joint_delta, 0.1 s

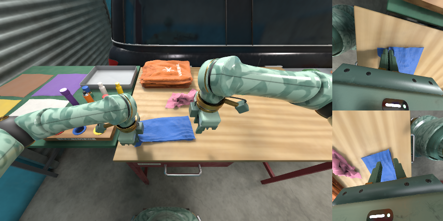R joints 99 36 -81 125 128 -120 40, 421 -116 911, 6 0 -100, -100 0 -6, 32. L joints 78 37 -77 126 110 -123 37, 416 127 820, 7 0 -100, 100 0 7, 2. Torso joints 221. Base. Head 0 49. Camera 197 0 1251, 66 0 -75, 0 -100 0

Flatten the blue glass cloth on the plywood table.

L504500500501504499502498 B500500500 E500499
